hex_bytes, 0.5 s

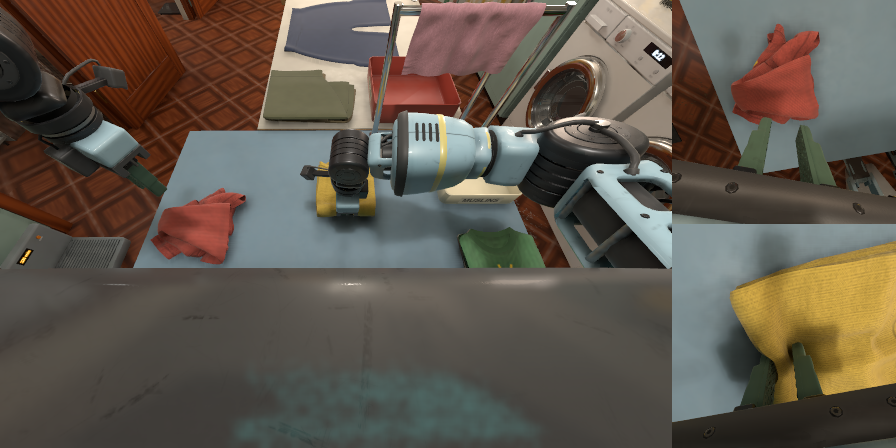R 25 499 305, 0 99 14, 0 -14 99, 19. L -325 315 238, 0 100 1, 90 0 -43, 28. Base. Head 0 63. Camera 1317, 0 89 45, 100 0 0

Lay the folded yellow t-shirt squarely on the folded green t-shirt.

7F684780780C801802F03800800800800800800BE4800800800800800
